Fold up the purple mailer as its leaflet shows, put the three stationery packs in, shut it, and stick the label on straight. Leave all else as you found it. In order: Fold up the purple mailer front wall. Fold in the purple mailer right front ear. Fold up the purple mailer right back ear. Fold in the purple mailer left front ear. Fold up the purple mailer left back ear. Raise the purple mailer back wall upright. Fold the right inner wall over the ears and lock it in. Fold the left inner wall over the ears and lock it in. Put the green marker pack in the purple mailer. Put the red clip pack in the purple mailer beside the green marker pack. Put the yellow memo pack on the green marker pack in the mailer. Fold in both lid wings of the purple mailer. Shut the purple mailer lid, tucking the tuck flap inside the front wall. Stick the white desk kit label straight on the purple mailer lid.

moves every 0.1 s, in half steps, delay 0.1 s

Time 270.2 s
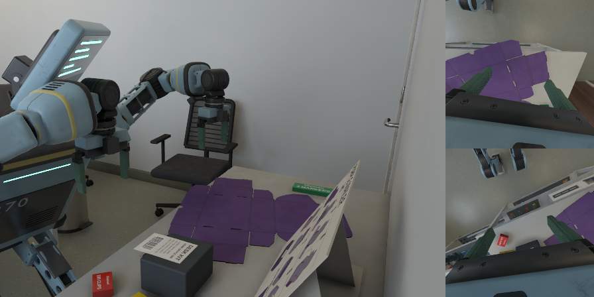C517 R433591455500600499560501580110e397554390 L497591549500600499560500580110e440547601

hold
B500502502
B501506509
B501512518
B502518527
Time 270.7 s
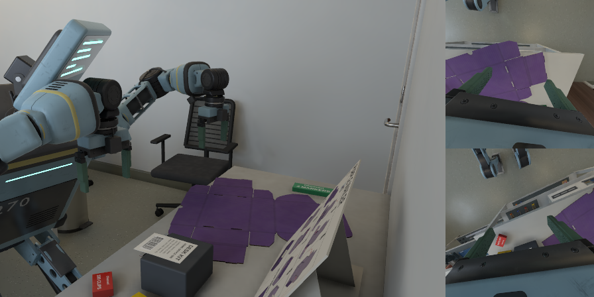C517 R436591459500600499558500581110e402554394 L497591554501600500558500581110e439547605

B502524535
B503529541
B503532546
B502534550
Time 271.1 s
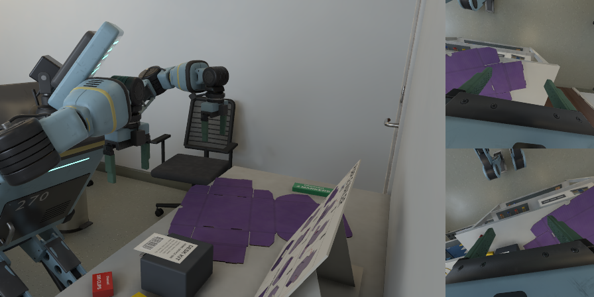C517 R446591476500600499549501587110e416554404 L498591577501600499550500587110e435547618

B502535552
B503535552
B503534550
B502532547
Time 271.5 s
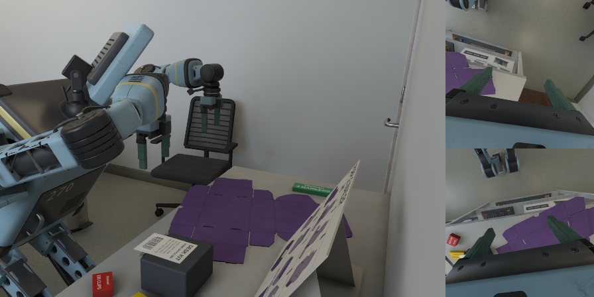C517 R459591506500600499533501594110e444554433 L492591614501600499534500594110e422547647

B502529542
B502525536
B502520529
B502514521
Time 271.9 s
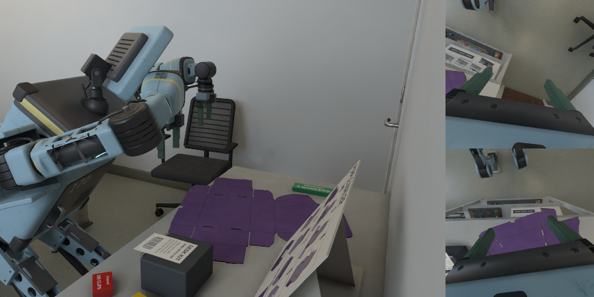C517 R464591527500600499523501597110e458554453 L485592638501600499523501597110e412547662

B501508512
hold
hold
hold
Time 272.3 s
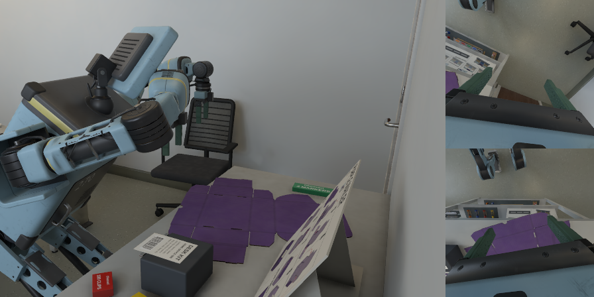C517 R465591531500600499521501598110e460554457 L483591642501600499521500598110e410547665

hold
hold
hold
hold
R500496500 L500496500
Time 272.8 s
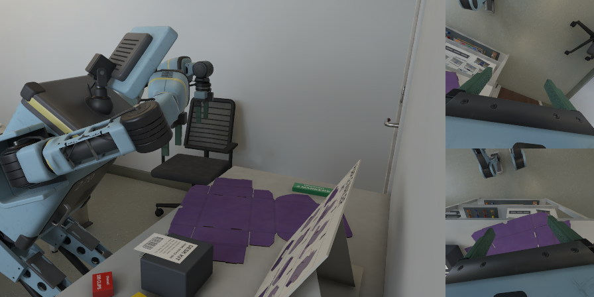C517 R465591530500600499521501598110e460554456 L483591642501600500521500598110e410547665

R498484500e505508506 L500484500e501496506
R498468500e509506511 L498468500e503486510
R500456502e505494512 L498456500500500498500e503476510
R500452500e501484512 L500452500e505472506
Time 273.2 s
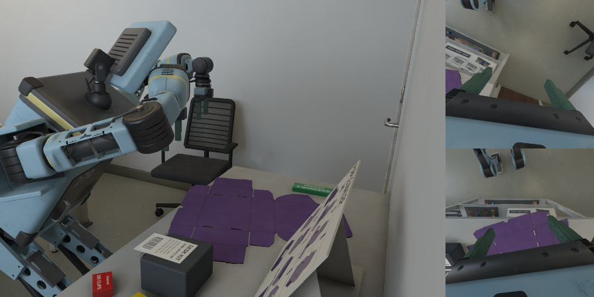C517 R465584531500600499521501598110e461554458 L483585642501600500521500598110e410544667

R500454500e499482510 L500454500e508472505
R502464500e499484508 L502464500e509476507
R502480500e501494506 L502480500500500502500e509488507
Re502504502
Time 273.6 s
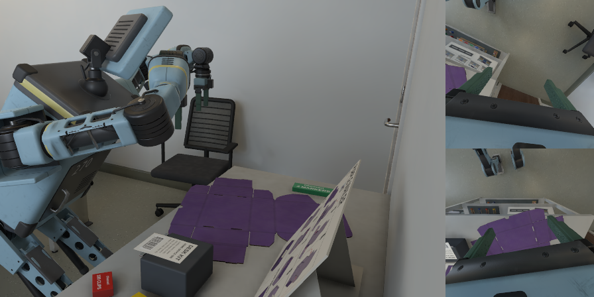C517 R465577531500600499521501598110e461551460 L483577642501600500521500598110e412540668

hold
hold
hold
hold
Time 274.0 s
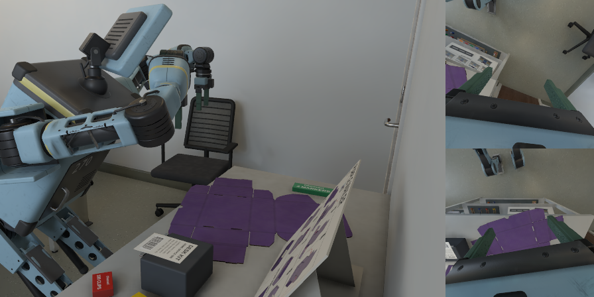C517 R465577531500600499521501598110e461551460 L483577642501600499521500598110e412540668

R502528476500532500478e490478457
R502556450500566500460e478460424
R501566438500580500460e477476416
R501566440502578500460e484506430
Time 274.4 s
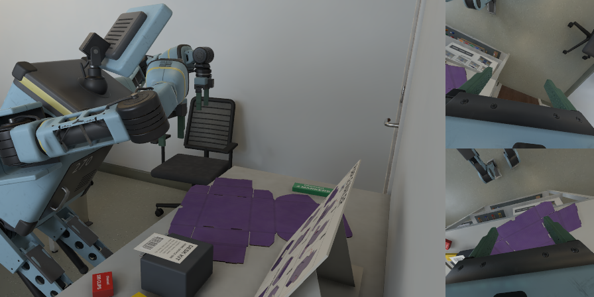C517 R465586522500600499556501583082e458547448 L483577642501600499521500598110e412540668

R503566442502578500462e486522433
R503568442500578502460
R503568442500578502469
R501566442500580500462
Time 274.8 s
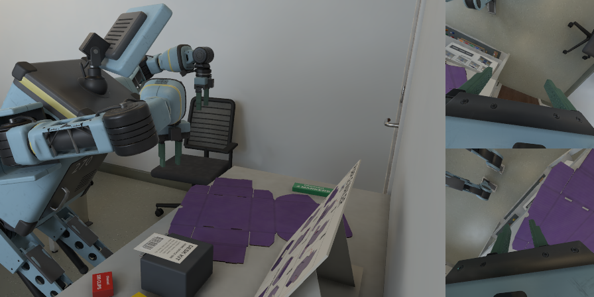C517 R466601509500600500593500538024e455552434 L483577642501600499521501598110e412540668

R501564442500580500500
R503560446500572500500
R503538466500546500500
R501514488
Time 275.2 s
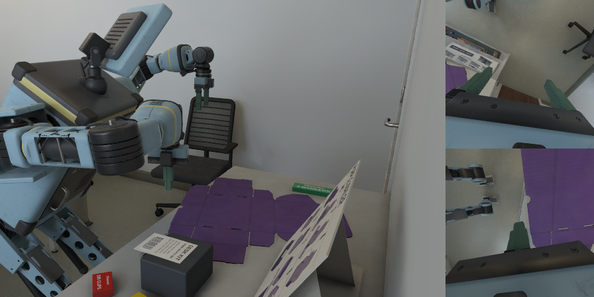C517 R466613499500600500599500489000e450558424 L483577642501600499521500598110e412540668

hold
hold
hold
R500498500 L502502500
L504506498498500500500
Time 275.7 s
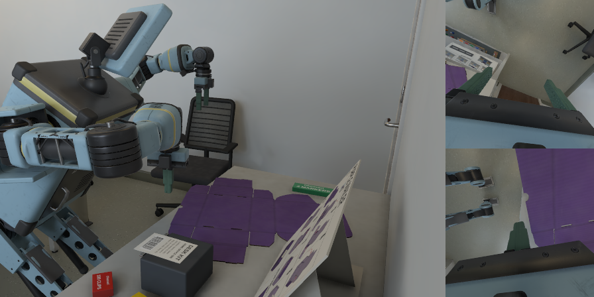C517 R466613499500600500599500488000e450558424 L483577642501600499521500598110e412540668

L508512497496498498500
L512518495494498497500e507522507
Re498492500 L517524493492498497500e513532509
L521530490488498497500e515538511
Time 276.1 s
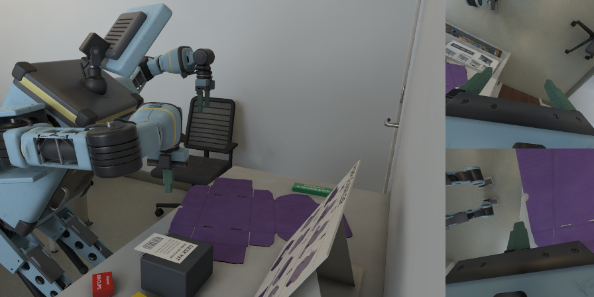C517 R466613499500600500599500488000e450558424 L485580641502600496520504598110e414544669

L525534484486498495500e519542510
L530538478486498495500e523544508
L534542473486498495500e530552507
L539546463484500495500e534556505
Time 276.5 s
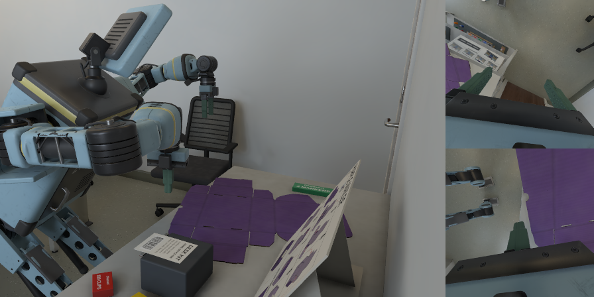C517 R466613499500600500599500488000e450557424 L491588638505599486519513597110e419554671

L544548454482500494500e540560501
L547548444480500496500e547560496
L550548434480502496500e553560491
L551546426482504498500e561560485
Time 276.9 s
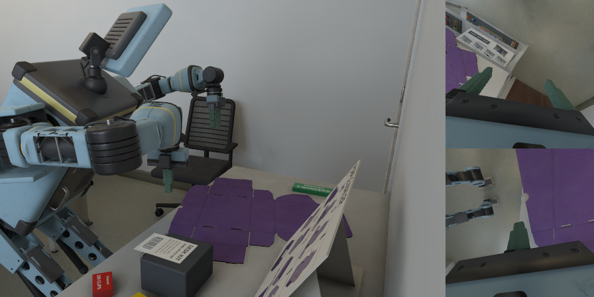C517 R466613499500600500599500488000e450557424 L501598627508596473519525595110e429568670

L549542416482504500500e566556476
L550540406482504500500e567552470
L547538400484506503500e574548460
L541534395485508507500e576542452
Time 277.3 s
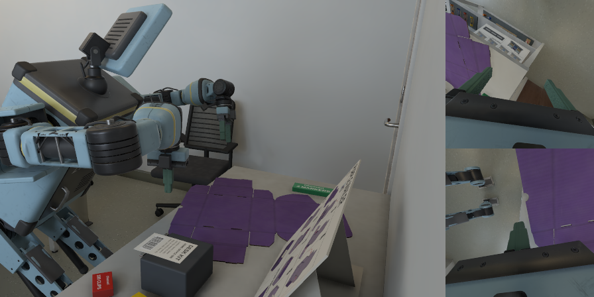C517 R466613499500600500599500488000e450557424 L512608608507591460522538590110e445579663

L538530389489508509500e581532443
L532526384493510509500e580524437
L528522384497512512500e578518428
L522518383499512512500e577510422
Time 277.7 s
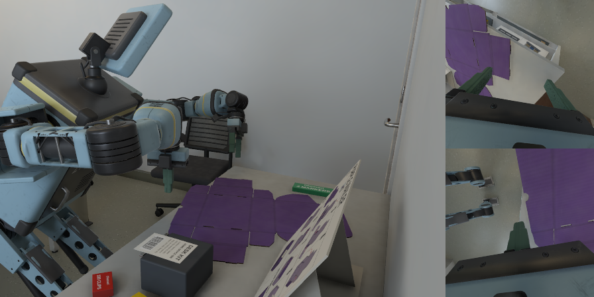C517 R466613499500600500599500488000e450557424 L520614583497588453526546585110e462585649

L516514381503512508500e571500418
L510510382507512507500e566492415
L506506386510512505500e560482413
L501504392512512503500e554480408
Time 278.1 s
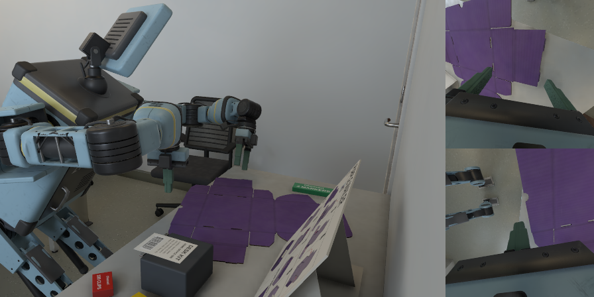C517 R466613499500600500599500488000e450557424 L523617557486589458530545584110e477584630

L499498398514512499500e546470410
L494498405516510497500e538468413
L493494413516508495500e531462414
L493494421519508494500e523460418
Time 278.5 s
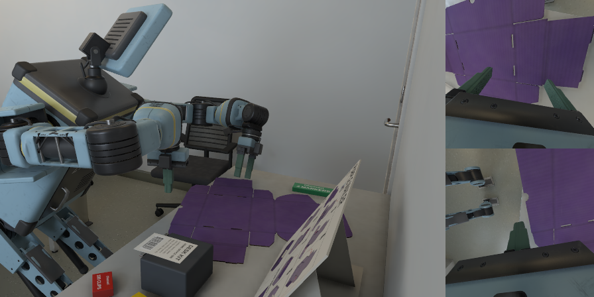C517 R466613499500600500599500488000e450557424 L522617535483594469538535586110e486577611

L494492427519508492500e517460419
L494492435519506492500e511464423
L493492443517506489500e506462430
L494490451515504489500e501462440
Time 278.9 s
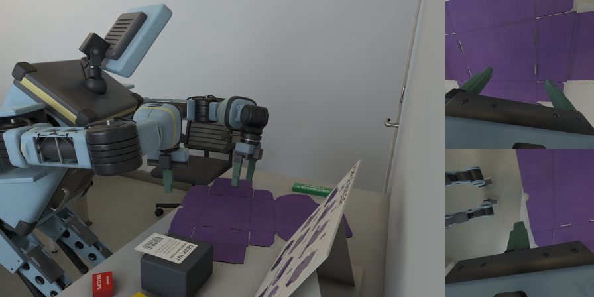C517 R466613499500600500599500488000e450557424 L521616522486597482543522587110e489570598

L495492459515502489500e499468444
L497490466513502489500e496472453
L499492470511502491500e493476461
L498492476509502491500e495478465
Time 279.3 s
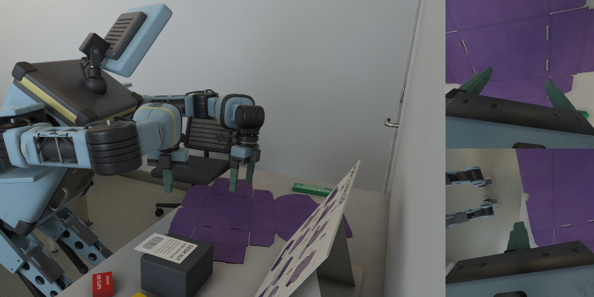C517 R466613499500600500599500488000e450557424 L520613512495600495547507588110e488562583

L500494482507502493500
L499494488505502494500
L501496492
L498500496502500498500
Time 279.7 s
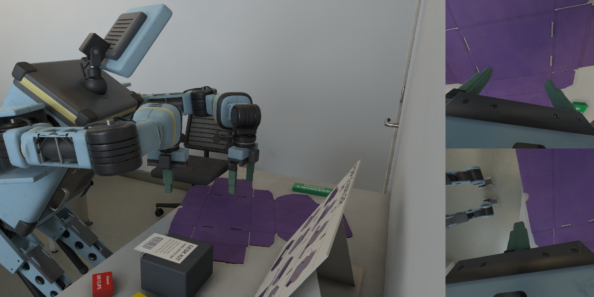C517 R466613499500600500599500488000e450557424 L520612508500600499548501588110e488559579

hold
hold
R500506500 L502504500500500500497
R504536498 L502532500
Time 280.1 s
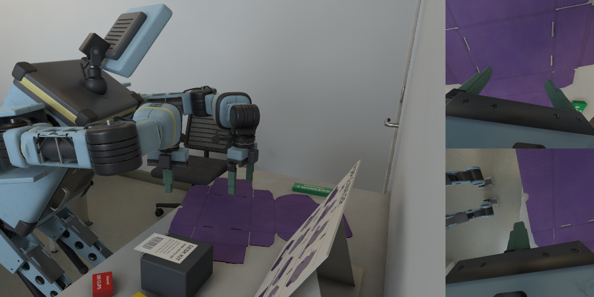C517 R466613499500600500599500488000e450557424 L519612508500600500548500588109e487560578

R508566497 L500562498500500502497
R508572497 L500576498e502536500
R506558499 L500574496e500532498
R502542500 L500558498e500528496
